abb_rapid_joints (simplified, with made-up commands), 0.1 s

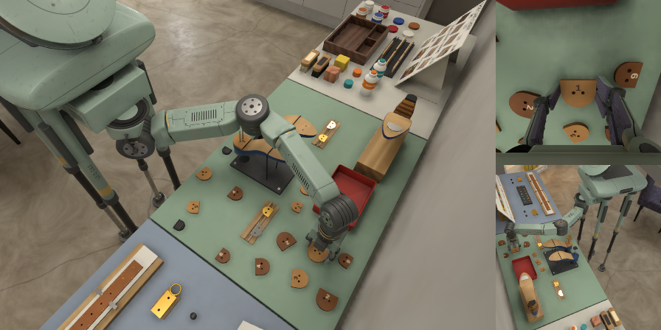R joints -45 101 99 72 76 85 -114, 839 96 819, 0 0 -100, 100 -3 0, 59. Torso joints 606. Base. Camera 857 -300 1732, -34 47 -82, 81 58 0
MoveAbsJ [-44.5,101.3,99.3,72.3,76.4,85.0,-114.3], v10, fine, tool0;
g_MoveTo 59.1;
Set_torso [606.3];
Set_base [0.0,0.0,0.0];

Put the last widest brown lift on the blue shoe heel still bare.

MoveAbsJ [-45.2,101.8,98.9,73.0,76.1,85.4,-113.4], v30, fine, tool0;
g_MoveTo 51.2;
